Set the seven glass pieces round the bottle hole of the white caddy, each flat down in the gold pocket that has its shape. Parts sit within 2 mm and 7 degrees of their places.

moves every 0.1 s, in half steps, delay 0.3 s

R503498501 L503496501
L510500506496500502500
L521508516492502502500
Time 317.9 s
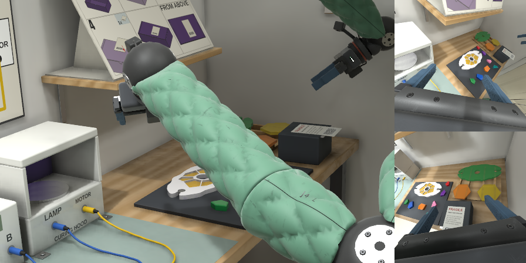C517 R573600674420559507516511598110e533482637 L475583551495557582599492511110e545588406

L535516532487502502500
L545522543481504502500
L554532552475506503500
L560540555473506504500
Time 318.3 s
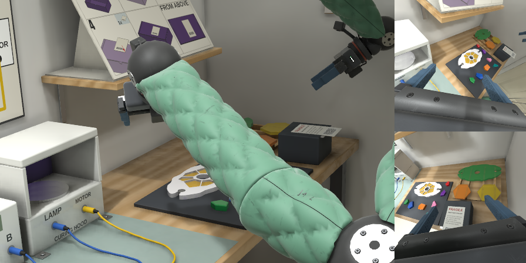C517 R573600674420559507516511598110e533482637 L477585554496560580599493510110e544588407

L560548555472506502500
L559552553472506502500
L558560550470508503500
L551568546470508503500
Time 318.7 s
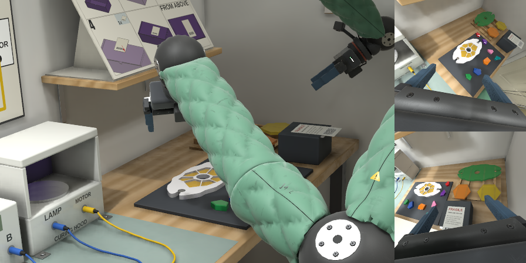C517 R573600674420560507516511598110e533482637 L489593565497573568600497507110e538591416

L540572536471506501500
L530570525476506501500
L520562515480506501500
L510548506485504501500
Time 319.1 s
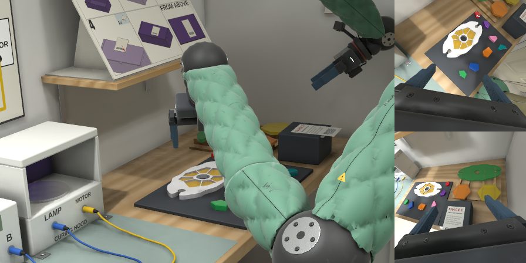C517 R573600674420560507516511598110e533482636 L499607575499586551600500502110e532596429

L506526504489502501500e498510523
L504508503e499508516
L503500501e498504510
hold
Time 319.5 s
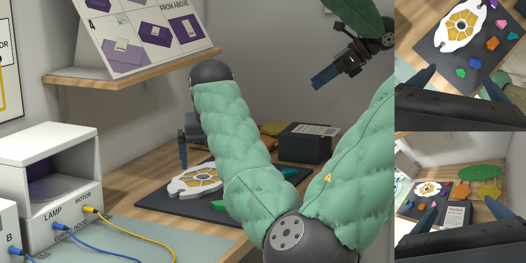C517 R573600674420559507516511598110e533482636 L502620578501592539600500499110e530599437

hold
hold
L503496501
L505494502
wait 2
L503500501500502500477
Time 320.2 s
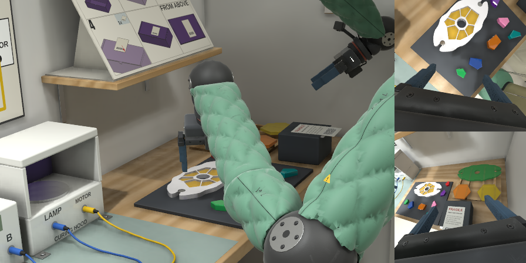C517 R573600674420559507516511598110e533482636 L502621578500592538600500499110e530600438

L504514500500508500500
L507530501501516502460
L512546501501524502460
L512554503500526500472
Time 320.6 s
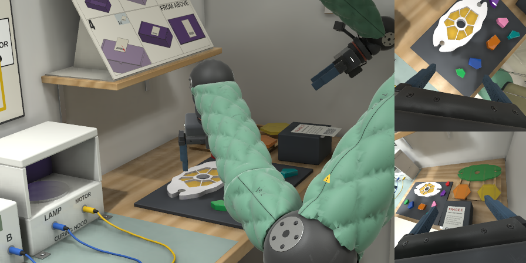C517 R573600674420559507516511598110e533482636 L503620578500592538600500499110e530600438

L511550504500524500500
L511538504500520500500
L507522501498512501500
L503508501
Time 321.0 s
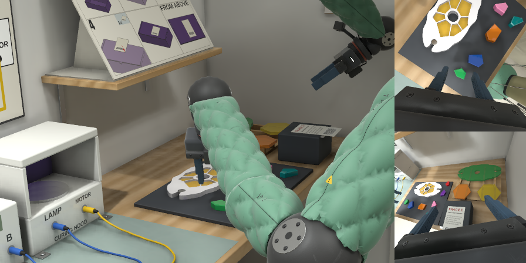C517 R573600674420559507516511598110e533482636 L504630578506592538598500483055e531600437

hold
L503498501
hold
hold
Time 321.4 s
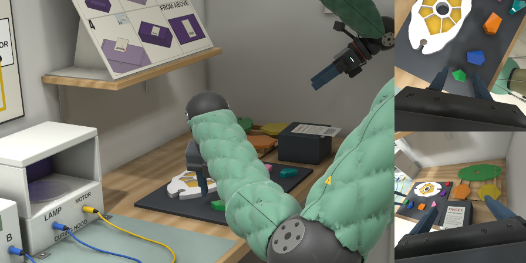C517 R573600674420559507516511598110e533482636 L506636579510593537596500473055e532600438

L502508499
L502518499502500499500
L503520501
L503514501500500500460
L503508501500500500460
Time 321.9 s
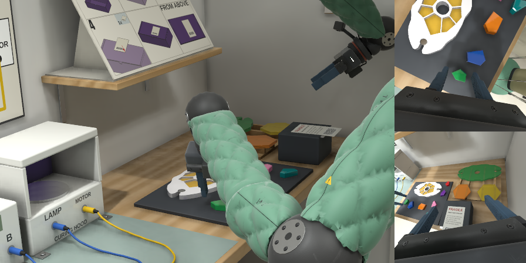C517 R573600674420559507516511598110e533482636 L505637579510593537596500473055e532601437

L501504502500500500460
L501500502500500500460
L502500499498500501490
L502500499498500501490
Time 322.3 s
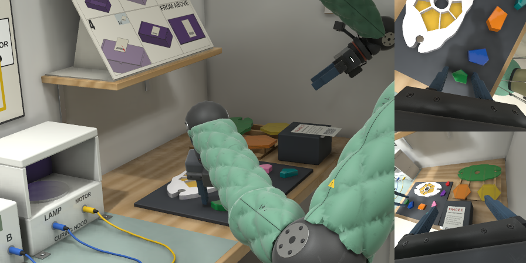C517 R573600674420559507516511598110e533482636 L506641579510592537596500473045e533601437

L502500499500498500490
hold
hold
hold
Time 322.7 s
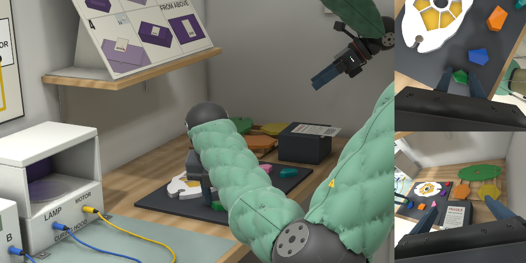C517 R573600674420559507516511598110e533482636 L505641579511592537596500473038e533601437

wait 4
L503482501
L501466502
L502458508498492501500
L503460514500482500500
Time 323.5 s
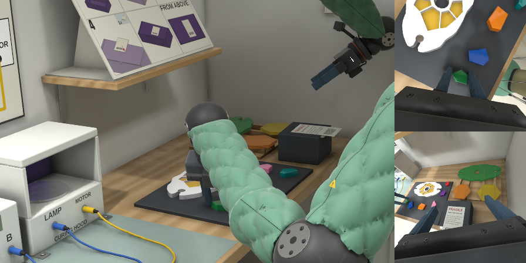C517 R573600674420559507516511598110e533482636 L505641579510592537597500474037e533602437

L502468521500474500500
L501476524500468500500e507524532
L501484526500464500500
L501492526498462501500
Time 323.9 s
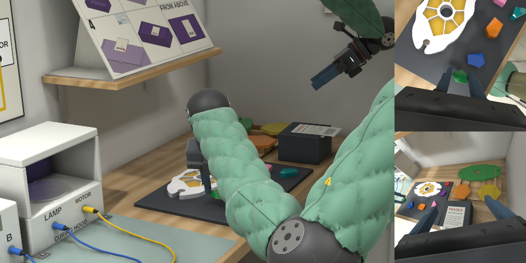C517 R573600674420559507516511598110e533482636 L505634580508592538598500480037e532601438

L501498524499464503500
L500498527501464502500
L500498527500464500500
L501498526498464501500
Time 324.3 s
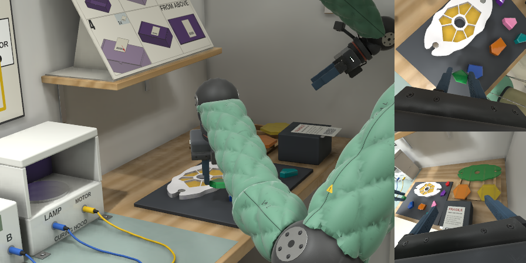C517 R573600674420559507516511598110e533482636 L505631585498592538600499506037e534606444

L501498524498464501500
L501496524501464502500
L501496524501464502500
L501498524500464500500
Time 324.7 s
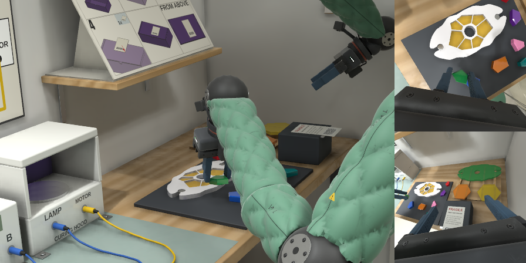C517 R573600674420559507516511598110e533482636 L504631591488593536595500532037e537612452

L501498524500464500500
L502498523500464500500e503512547
L502496523498464501500e484496541
L501496524498464501500e472486538
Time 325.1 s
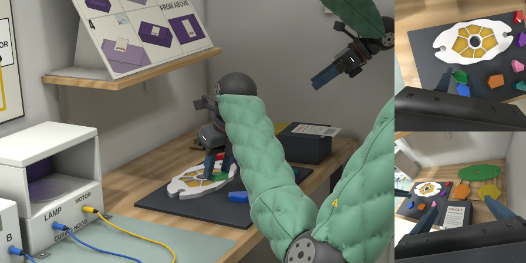C517 R573600674420559507516511598110e533482636 L504631596479592532582500557037e541617461

L500496522500464500500e469484537
L502498521500464500500e469486537
L502496521500464500500e470484539
L502496521500464500500e471482541
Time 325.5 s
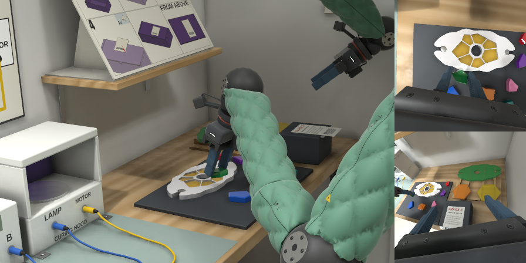C517 R573600674420559507516511598110e533482636 L504631601471593524564500577037e539618469

L502498521500464500500e472482543
L503496521500464500500e473482544
L503496521500466500500e475482545
L502498521500464500500e474480548
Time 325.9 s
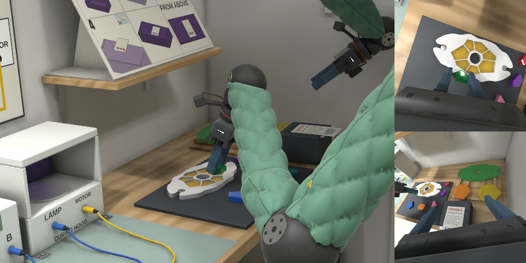C517 R573600674420559507516511598110e533482636 L503631606465593515541500591037e533614477

L502500521500464500500e476480547
L503502521499466498500e478480546
L504508518499472498500e478478537
L503516514500478500500e478478528
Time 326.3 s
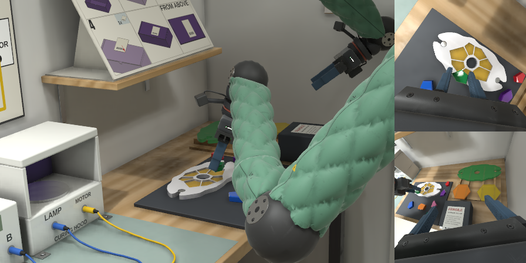C517 R573600674420559507516511598110e533482636 L504631611462592506515500599037e527611486

L501518506500486500500e480480514
L502514499e484486503
Le491490500
L501500497
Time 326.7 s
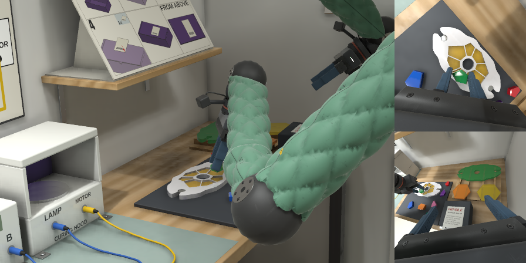C517 R573600674420559507516511598110e533482636 L504634615462593497493500600037e523606493

hold
hold
hold
hold
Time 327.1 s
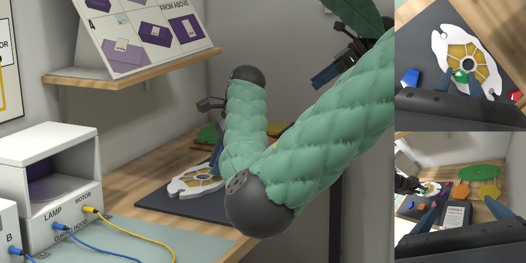C517 R573600674420559507516511598110e533482636 L504636615463593496490500600037e521604493

L503498496
L502498495
hold
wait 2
L500502500501500502500e492492502
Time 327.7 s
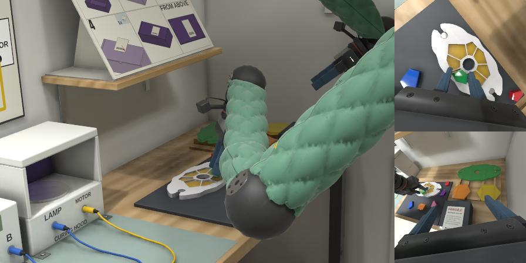C517 R573600674420559507516511598110e533482636 L504636615463593496491500600037e521604493

L499508498502498504500e485486501
L501508497e482484500
L502506499e483482502
L502506499e483482502
L502508499e486484503
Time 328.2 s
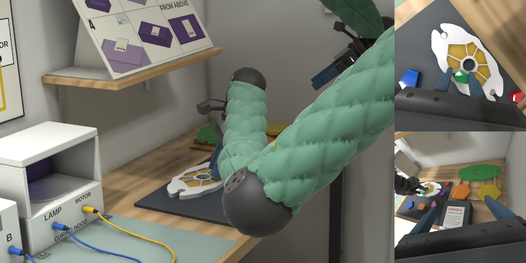C517 R573600674420559507516511598110e533482636 L503637615462592496490500599037e519603492

L502504499e492490502
hold
hold
hold
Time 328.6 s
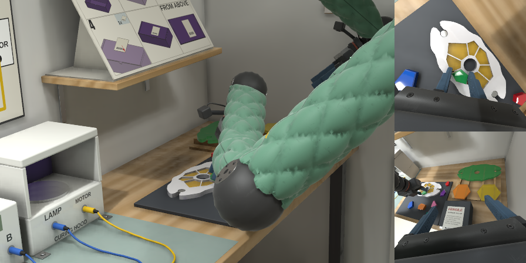C517 R573600674420559507516511598110e533482636 L503640615461592496490500599037e516599492

L501498497500500500510
L501498497500500500506
hold
hold
hold
